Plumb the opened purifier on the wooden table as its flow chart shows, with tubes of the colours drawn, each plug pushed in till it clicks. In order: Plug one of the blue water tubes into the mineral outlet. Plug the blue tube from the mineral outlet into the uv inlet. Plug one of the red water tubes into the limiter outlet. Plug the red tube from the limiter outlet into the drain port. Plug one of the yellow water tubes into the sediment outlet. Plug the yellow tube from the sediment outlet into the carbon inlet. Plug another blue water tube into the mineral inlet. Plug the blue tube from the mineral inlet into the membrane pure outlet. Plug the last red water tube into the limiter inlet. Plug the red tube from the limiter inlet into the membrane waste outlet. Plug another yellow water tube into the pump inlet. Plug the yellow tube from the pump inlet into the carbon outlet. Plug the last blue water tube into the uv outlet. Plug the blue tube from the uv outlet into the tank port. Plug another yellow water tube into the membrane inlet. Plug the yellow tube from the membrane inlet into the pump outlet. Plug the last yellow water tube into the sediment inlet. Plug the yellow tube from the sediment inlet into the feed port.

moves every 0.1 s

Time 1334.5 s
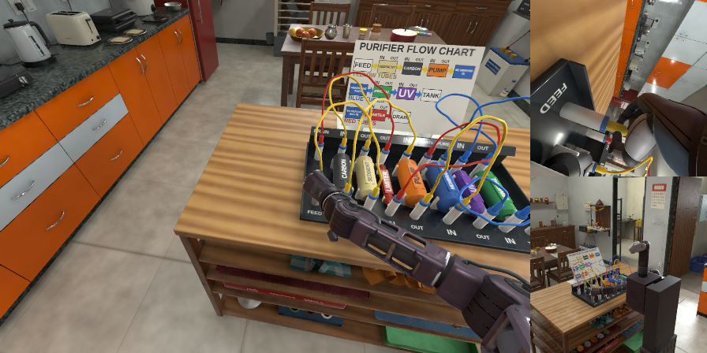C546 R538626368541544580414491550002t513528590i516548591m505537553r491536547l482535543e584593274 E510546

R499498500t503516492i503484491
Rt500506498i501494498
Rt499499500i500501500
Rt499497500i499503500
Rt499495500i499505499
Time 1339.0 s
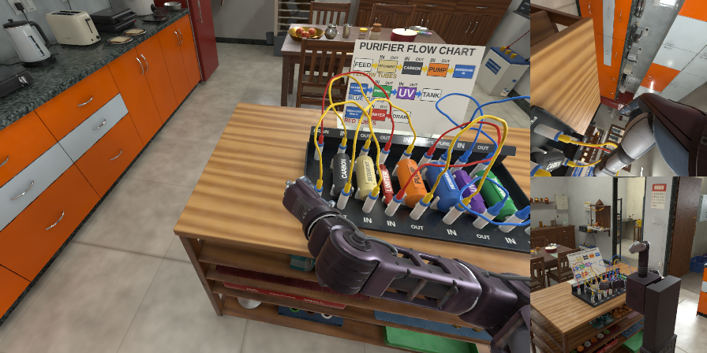C546 R521595331541545579414491550060t513490603i513587604m505537563r492534555l481534549e587591273 E510546

hold
hold
hold
hold
hold
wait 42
done
